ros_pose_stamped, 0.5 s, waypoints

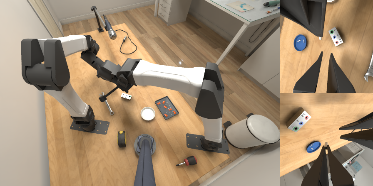R 260 153 123, 66 10 -74, 42 78 48, 6. L 283 200 117, -4 -63 -78, -57 65 -50, 16. Camera -92 10 631, 53 8 -85, 15 -99 0
right_pose: {position: {x: 0.2600, y: 0.1529, z: 0.1232}, orientation: {x: 0.293, y: 0.886, z: 0.162, w: 0.321}}
right_gripper: {position: 0.0057}
left_pose: {position: {x: 0.2830, y: 0.1999, z: 0.1169}, orientation: {x: 0.273, y: -0.902, z: 0.313, w: 0.118}}
left_gripper: {position: 0.0157}

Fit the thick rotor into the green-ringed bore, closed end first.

right_pose: {position: {x: 0.2560, y: 0.1300, z: 0.0826}, orientation: {x: 0.331, y: 0.937, z: 0.050, w: 0.100}}
right_gripper: {position: 0.0000}
left_pose: {position: {x: 0.2305, y: 0.2743, z: 0.0963}, orientation: {x: 0.282, y: -0.955, z: 0.089, w: 0.027}}
